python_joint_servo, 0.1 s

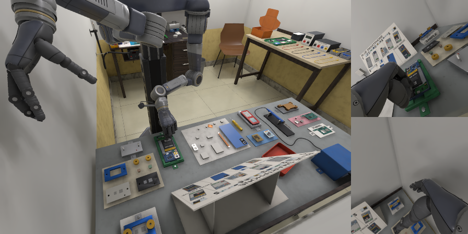R joints -20 102 63 78 -66 -90 13, 614 -332 471, 38 43 -82, 58 -80 -15, 96, tips 15 -12 123, 21 106 124, 4 106 125, -13 107 122, -28 104 102. L joints -28 10 -36 84 -50 -69 74, 434 -78 31, 37 0 -93, -93 -1 -37, 0, tips 21 -44 80, 17 -49 125, 6 -44 75, -10 -40 66, -22 -39 60. Torso joints 631. Base. Camera 933 -218 654, -69 25 -68, 34 94 1
right.servo_j([-0.345, 1.786, 1.091, 1.354, -1.151, -1.564, 0.232])
right.gripper.move(0.096)
right.move_thumb(0.015, -0.012, 0.123)
right.move_index(0.021, 0.106, 0.124)
right.move_middle(0.004, 0.106, 0.125)
right.move_ring(-0.013, 0.107, 0.122)
right.move_little(-0.028, 0.104, 0.102)
left.servo_j([-0.483, 0.170, -0.626, 1.463, -0.871, -1.200, 1.298])
left.gripper.move(0.000)
left.move_thumb(0.021, -0.044, 0.080)
left.move_index(0.017, -0.049, 0.125)
left.move_middle(0.006, -0.044, 0.075)
left.move_ring(-0.010, -0.040, 0.066)
left.move_little(-0.022, -0.039, 0.060)
torso.move(0.631)
base.move(0.000, 0.000, 0.000)

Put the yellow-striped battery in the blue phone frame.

right.servo_j([-0.346, 1.787, 1.090, 1.356, -1.151, -1.566, 0.231])
left.servo_j([-0.485, 0.175, -0.624, 1.483, -0.861, -1.216, 1.278])
left.move_index(0.017, -0.048, 0.125)
left.move_middle(0.006, -0.043, 0.075)
